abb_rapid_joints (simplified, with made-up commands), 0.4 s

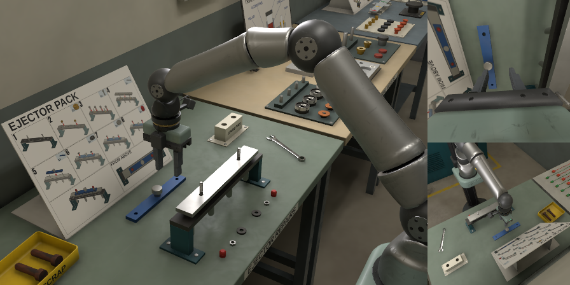R joints 12 43 18 79 -14 61 98, 649 -13 104, -1 0 -100, -100 0 1, 46. Torso joints 517. Camera 11 841 795, 44 -74 -50, -86 -52 1
MoveAbsJ [12.1,42.8,17.6,78.6,-13.7,61.0,97.7], v10, fine, tool0;
g_MoveTo 45.8;
Set_torso [516.9];

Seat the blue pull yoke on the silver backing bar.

MoveAbsJ [9.6,50.3,16.2,71.0,-14.4,60.8,98.0], v150, fine, tool0;
